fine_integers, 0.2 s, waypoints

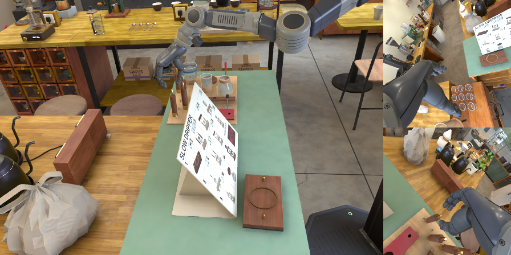R 703 -335 1072, 0 0 -100, 100 -2 0, 31, tips 15 24 124, 24 70 125, 7 70 125, -10 41 66, -22 39 59. L 362 369 1349, 0 0 -100, -100 0 0, 96, tips 15 12 123, 21 -106 124, 4 -106 125, -13 -107 122, -28 -104 102. Base. Camera 827 661 1613, -14 -79 -60, -97 24 -8
70261,-33540,107194,-22435,-21991,-18,3119,1527,2370,12424,2369,7011,12491,653,6967,12508,-975,4061,6590,-2169,3926,5921,36161,36902,134871,22187,-22184,2,9600,1505,1204,12307,2107,-10568,12423,401,-10621,12530,-1251,-10689,12154,-2811,-10438,10221,0,0,0

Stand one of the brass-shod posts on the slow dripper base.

70261,-33540,104194,-22501,-21947,-28,3102,1531,2363,12405,2396,6929,12520,646,6941,12500,-976,4063,6605,-2151,3935,5917,36157,36882,134861,22195,-22193,5,9600,1505,1204,12307,2107,-10568,12423,401,-10621,12530,-1251,-10689,12155,-2810,-10438,10221,-2,25,1
